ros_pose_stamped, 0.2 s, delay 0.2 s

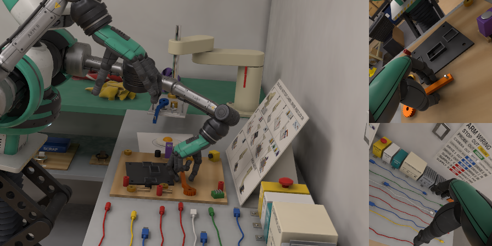R 396 -473 389, 0 0 -100, 100 0 0, 96, tips 15 -12 123, 21 106 124, 4 106 125, -13 107 122, -28 104 102. L 508 -2 25, 0 -1 -100, 99 13 0, 26, tips 15 -26 125, 24 -67 126, 6 -67 126, -10 -40 66, -21 -39 60. Base. Camera 566 -1638 713, -4 95 -31, 99 7 8
right_pose: {position: {x: 0.3960, y: -0.4727, z: 0.3885}, orientation: {x: -0.707, y: -0.707, z: 0.000, w: 0.000}}
right_gripper: {position: 0.0960}
right_thumb: {thumb_x: 0.0149, thumb_y: -0.0120, thumb_z: 0.1231}
right_index: {index_x: 0.0211, index_y: 0.1056, index_z: 0.1242}
right_middle: {middle_x: 0.0039, middle_y: 0.1062, middle_z: 0.1253}
right_ring: {ring_x: -0.0125, ring_y: 0.1067, ring_z: 0.1216}
right_little: {little_x: -0.0282, little_y: 0.1044, little_z: 0.1022}
left_pose: {position: {x: 0.5080, y: -0.0022, z: 0.0249}, orientation: {x: 0.661, y: 0.750, z: -0.003, w: 0.003}}
left_gripper: {position: 0.0259}
left_thumb: {thumb_x: 0.0149, thumb_y: -0.0261, thumb_z: 0.1245}
left_index: {index_x: 0.0240, index_y: -0.0673, index_z: 0.1256}
left_middle: {middle_x: 0.0058, middle_y: -0.0668, middle_z: 0.1256}
left_ring: {ring_x: -0.0097, ring_y: -0.0401, ring_z: 0.0662}
left_little: {little_x: -0.0214, little_y: -0.0390, little_z: 0.0596}
base: {forward: 0.0000, left: 0.0000, turn_left: 0.000}

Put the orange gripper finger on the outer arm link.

right_pose: {position: {x: 0.3957, y: -0.4725, z: 0.3889}, orientation: {x: -0.707, y: -0.707, z: 0.000, w: 0.000}}
left_pose: {position: {x: 0.5079, y: -0.0022, z: 0.0256}, orientation: {x: 0.661, y: 0.750, z: -0.002, w: 0.004}}
left_gripper: {position: 0.0139}
left_thumb: {thumb_x: 0.0149, thumb_y: -0.0321, thumb_z: 0.1245}
left_index: {index_x: 0.0240, index_y: -0.0613, index_z: 0.1256}
left_middle: {middle_x: 0.0058, middle_y: -0.0608, middle_z: 0.1256}
left_ring: {ring_x: -0.0097, ring_y: -0.0404, ring_z: 0.0658}
left_little: {little_x: -0.0211, little_y: -0.0390, little_z: 0.0593}
base: {forward: -0.0001, left: 0.0000, turn_left: 0.000}
